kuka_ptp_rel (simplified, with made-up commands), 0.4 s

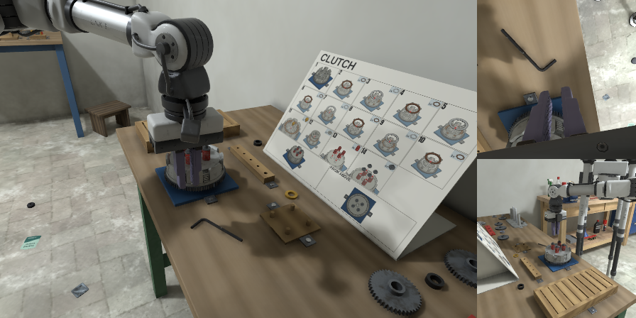R joints -22 100 91 123 -97 -84 34, 549 -255 97, 0 1 -100, -71 71 1, 14. Torso joints 617. Base. Camera 171 -459 392, 83 25 -51, 31 -95 5

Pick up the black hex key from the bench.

PTP_REL {A1 7.45, A2 -1.74, A3 5.74, A4 -5.16, A5 3.58, A6 3.55, A7 -17.74}
